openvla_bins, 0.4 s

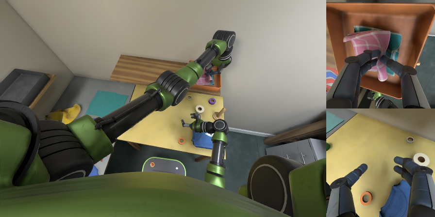R 168 70 847, -34 -28 90, 89 -41 21, 59, tips 0 -39 146, 12 38 147, -12 37 147. L 285 -217 767, -23 31 92, 96 25 15, 0, tips 0 6 141, 12 -8 145, -12 -8 145. Base. Camera 957, 0 -46 -89

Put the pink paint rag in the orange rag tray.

128 128 128 128 128 128 120 128 128 128 128 128 128 128 128 128 130 130 131 126 139 122 0 128 133 132 128 123 130 128 124 130 128 128 128
